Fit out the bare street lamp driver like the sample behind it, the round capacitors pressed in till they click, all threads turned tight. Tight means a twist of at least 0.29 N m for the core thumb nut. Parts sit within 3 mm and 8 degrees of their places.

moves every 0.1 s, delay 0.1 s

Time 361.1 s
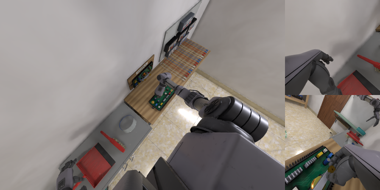C568 R544727338501600501446501416017t515529624i522561625m505562626r489540565l473538559e584641296 L404673198491600499563504422096t515512623i526395624m505394625r484394622l460398603e466620110

R499499501501561501500t501513496m500490496r500500497
R499499501501558502500l500500498
R499500501501554502500r500500497l500500498
R500500501501549501500r500501497l500500498
R500499501501546500500
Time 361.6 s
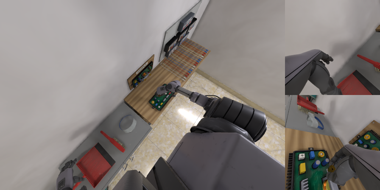C569 R544727337501600499400501506016t515530624i522561625m505562626r489540560l473538555e607635283 L404673198491600499563504422096t515512623i526395624m505394625r484394622l460398603e466620110

R500499502501544500500r500501498l500501498
R500499501502543500500
R500499501502543500500t500512497m500491496r500501498l500501498
R500500501501543500500t499509498i500495499m500492497
R500500502501545500500t500511498r500501499l500501499
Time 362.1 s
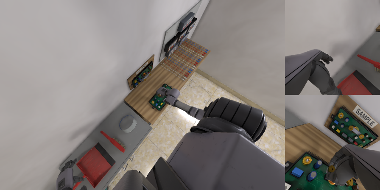C569 R544727338500600499435501576016t515530624i522561625m505562626r488541557l473539552e603641263 L404673198491600499563504422096t515512623i526395624m505394625r484394622l460398603e467620110

R501500501501549499500t500510498r500501499l500501499
R501500501501553499500t501512497
R502500501500556499500t501513496i500495498m500491496l500501499
R502500501500560499500t501514496i500494498
R502500501500562499500
